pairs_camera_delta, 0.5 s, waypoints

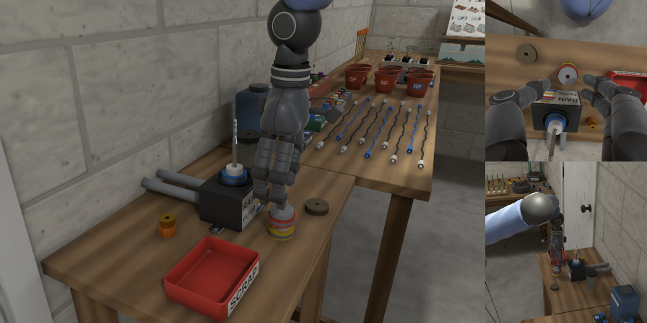R 68 42 628, -2 90 43, -44 38 -81, 57, tips 0 -41 176, 15 39 178, -15 39 178. Camera 398, 2 -91 -42

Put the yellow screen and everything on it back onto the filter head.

position x=+5 y=+15 z=+2 rotation rx=-0.3 ry=+1.0 rz=+0.9 grip=+1 thumb thumb_x=+0 thumb_y=+0 thumb_z=+0 index index_x=+0 index_y=+0 index_z=+0 middle middle_x=+0 middle_y=+0 middle_z=+0
